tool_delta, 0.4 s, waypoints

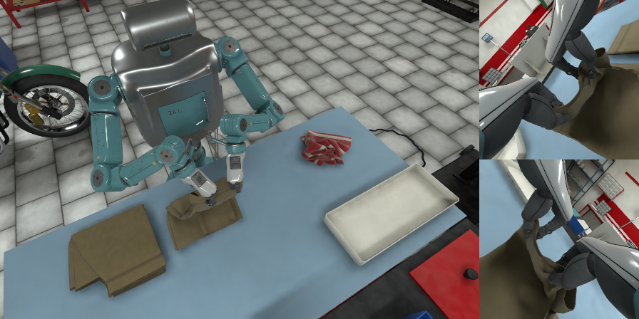R -121 777 411, 0 100 0, 78 0 -63, 1, tips 16 34 125, 21 50 126, 4 50 124. L -36 777 456, 0 100 0, -9 1 100, 0, tips 15 -35 125, 21 -50 126, 4 -50 125. Base. Camera 956, -2 81 59, 100 2 0

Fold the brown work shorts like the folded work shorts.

R488530534514500502499t503534485i498479490m501492495 L487470534485501497500t503468485i498522489m501510495 B500500500
